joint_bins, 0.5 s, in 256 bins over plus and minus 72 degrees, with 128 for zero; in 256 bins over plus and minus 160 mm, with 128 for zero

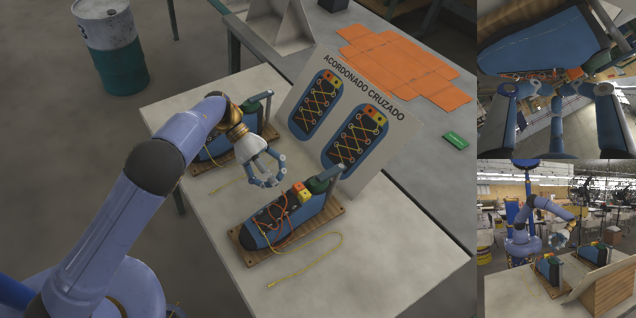R joints -9 46 33 81 -74 98 105, 591 60 167, 23 -82 -52, 55 -33 77, 12, tips 0 -14 132, 12 7 132, -12 7 133. Torso joints 454. Base. Camera 279 -277 856, 31 53 -79, 86 -50 0

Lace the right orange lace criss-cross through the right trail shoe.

112 143 111 105 129 144 128 22 128 128 128 128 128 128 128 128 128 128 128 128 128
